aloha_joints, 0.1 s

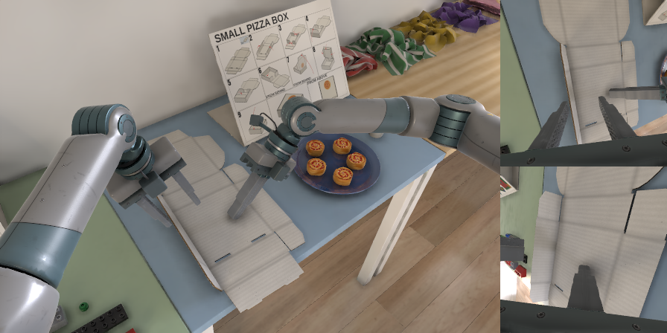R joints 74 25 -77 90 95 -60 58, 647 60 757, 1 65 -76, 0 -76 -65, 0. L joints 91 39 -84 86 104 -83 43, 672 178 831, -2 -33 -94, -6 -94 33, 60. Torso joints 514. Base. Camera 219 349 1421, 56 -43 -71, -60 -80 1
[1.586, 0.684, -1.468, 1.501, 1.822, -1.450, 0.755, 0.47, 1.297, 0.435, -1.346, 1.566, 1.666, -1.043, 1.017, 0.00, 0.514, 0.000, 0.000, 0.000]

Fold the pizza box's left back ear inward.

[1.569, 0.624, -1.480, 1.287, 1.796, -1.478, 0.598, 0.16, 1.285, 0.425, -1.357, 1.554, 1.658, -1.040, 1.012, 0.00, 0.517, 0.000, 0.000, 0.000]
